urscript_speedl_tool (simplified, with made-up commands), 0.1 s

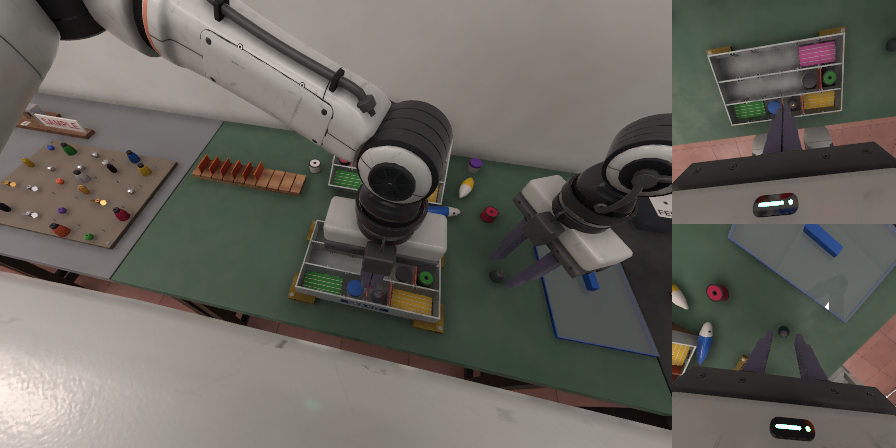R 302 437 195, 0 100 0, 23 0 -97, 41. L 54 403 160, 0 100 0, 97 0 -22, 0. Base. Camera 483, 0 84 55, 100 0 0

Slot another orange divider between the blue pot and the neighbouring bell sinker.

right: speedl(in_tool([0.001, 0.000, 0.050, 0.00, -0.01, 0.90]), a=5)
right: rq_move(173)
left: speedl(in_tool([0.000, 0.000, 0.031, 0.00, 0.00, 0.00]), a=5)
left: rq_move(254)
set_base([0.000, 0.000, 0.00])
